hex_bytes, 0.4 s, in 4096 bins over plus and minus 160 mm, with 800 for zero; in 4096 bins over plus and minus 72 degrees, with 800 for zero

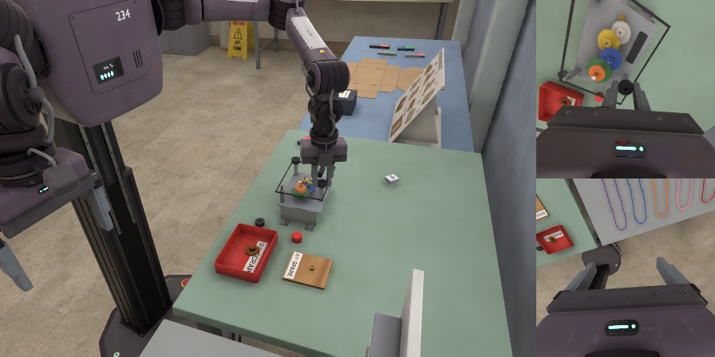R -280 351 358, 0 100 0, -53 0 -85, 110. L 113 598 827, 0 100 0, 100 0 4, 26. Base. Camera 711, -3 58 82, 100 5 0

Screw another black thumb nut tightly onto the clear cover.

800800800800800800000800800800800804D87FF6800800800
